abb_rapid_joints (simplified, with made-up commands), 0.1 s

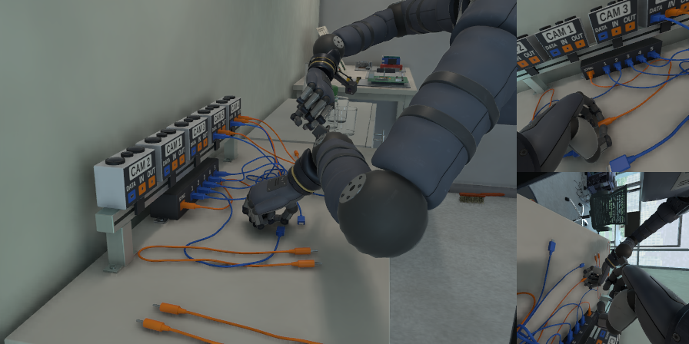R joints 79 64 -98 126 110 -31 -100, 411 -92 153, 54 41 -73, -61 79 0, 12, tips 17 28 106, 18 66 108, 6 43 74, -10 40 66, -21 39 60. L joints 31 41 -76 122 -1 -71 101, 432 76 -5, 12 -33 -94, -98 -20 -6, 0, tips 19 -35 104, 19 -57 107, 6 -43 67, -10 -40 60, -21 -39 54. Torso joints 726. Base. Camera 198 952 397, 26 -91 -31, -96 -28 1
T_ROB_R: MoveAbsJ [78.7,63.9,-97.9,126.2,109.9,-31.0,-100.5], v10, fine, tool0;
T_ROB_R: g_MoveTo 12.0;
T_ROB_R: Set_thumb [17.4,27.6,106.4];
T_ROB_R: Set_index [17.7,65.8,107.8];
T_ROB_R: Set_middle [6.3,43.4,74.1];
T_ROB_R: Set_ring [-9.8,40.2,66.1];
T_ROB_R: Set_little [-21.3,39.2,59.8];
T_ROB_L: MoveAbsJ [31.5,41.3,-75.5,121.5,-1.2,-70.9,100.7], v10, fine, tool0;
T_ROB_L: g_MoveTo 0.0;
T_ROB_L: Set_thumb [18.7,-35.4,104.4];
T_ROB_L: Set_index [18.7,-56.9,107.3];
T_ROB_L: Set_middle [6.4,-43.4,67.2];
T_ROB_L: Set_ring [-9.8,-39.9,59.7];
T_ROB_L: Set_little [-20.8,-39.4,54.4];
Set_torso [726.3];
Set_base [0.0,0.0,0.0];

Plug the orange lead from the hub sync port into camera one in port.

T_ROB_R: MoveAbsJ [80.6,61.6,-100.3,126.2,107.6,-29.1,-97.2], v100, fine, tool0;
T_ROB_R: g_MoveTo 12.1;
T_ROB_R: Set_thumb [18.0,27.7,106.5];
T_ROB_R: Set_index [17.6,65.9,107.9];
T_ROB_R: Set_middle [6.3,43.5,74.2];
T_ROB_R: Set_little [-21.1,39.3,59.9];
T_ROB_L: MoveAbsJ [34.3,42.8,-75.8,123.8,2.8,-71.3,98.7], v150, fine, tool0;
T_ROB_L: Set_thumb [18.6,-40.0,103.1];
T_ROB_L: Set_index [19.3,-52.0,104.2];
T_ROB_L: Set_middle [6.4,-43.3,65.2];
T_ROB_L: Set_ring [-9.8,-41.0,57.5];
T_ROB_L: Set_little [-20.7,-39.4,53.0];
Set_torso [725.0];
Set_base [0.2,0.0,0.0];
